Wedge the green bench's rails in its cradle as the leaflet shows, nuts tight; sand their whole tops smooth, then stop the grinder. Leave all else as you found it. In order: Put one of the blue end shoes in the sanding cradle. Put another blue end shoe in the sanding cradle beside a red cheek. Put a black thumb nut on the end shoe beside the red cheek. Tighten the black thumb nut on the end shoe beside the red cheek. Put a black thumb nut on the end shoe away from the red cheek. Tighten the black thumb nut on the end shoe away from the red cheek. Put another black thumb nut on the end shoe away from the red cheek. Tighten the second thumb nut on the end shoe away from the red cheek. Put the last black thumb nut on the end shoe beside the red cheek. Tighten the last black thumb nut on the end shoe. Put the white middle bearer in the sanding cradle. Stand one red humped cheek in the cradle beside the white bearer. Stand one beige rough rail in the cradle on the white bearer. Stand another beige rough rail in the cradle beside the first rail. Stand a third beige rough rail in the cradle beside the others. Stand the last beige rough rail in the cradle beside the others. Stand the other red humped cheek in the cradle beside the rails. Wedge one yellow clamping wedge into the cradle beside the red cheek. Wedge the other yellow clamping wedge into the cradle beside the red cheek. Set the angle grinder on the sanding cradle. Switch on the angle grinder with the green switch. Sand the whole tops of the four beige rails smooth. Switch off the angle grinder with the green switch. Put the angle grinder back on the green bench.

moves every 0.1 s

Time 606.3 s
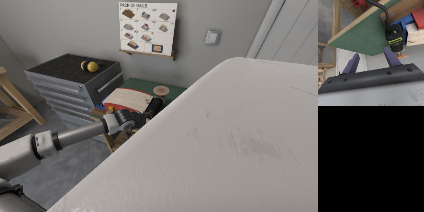C542 R493628362547570553425500566071e399570272 E448542

hold
hold
hold
R498489501499498500466
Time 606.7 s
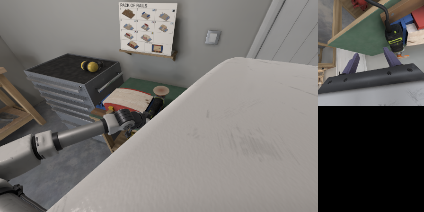C542 R493628362547570553425500566071e399570272 E448542

R495481503497495501500
R490492505495490502500
R487509507494486502500
R485517507493483502500
